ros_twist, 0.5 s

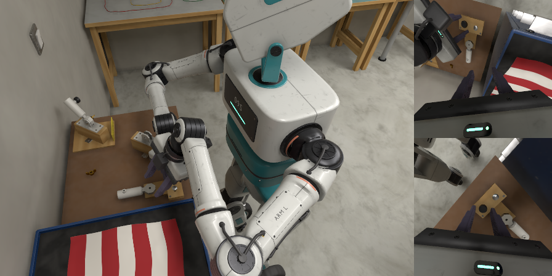R 344 -90 51, 0 0 -100, 88 47 0, 44. L 421 42 213, 40 -18 -90, -21 94 -28, 54. Base. Camera 446 542 944, -24 -63 -74, -94 35 0

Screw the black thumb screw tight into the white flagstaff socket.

right_twist: {linear: {x: 0.001, y: 0.001, z: -0.020}, angular: {x: 0.00, y: 0.00, z: 0.00}}
right_gripper: {position: 0.044}
left_twist: {linear: {x: 0.002, y: 0.004, z: -0.012}, angular: {x: 0.06, y: -0.02, z: -0.10}}
left_gripper: {position: 0.054}
cmd_vel: {linear: {x: 0.000, y: 0.000}, angular: {z: 0.000}}
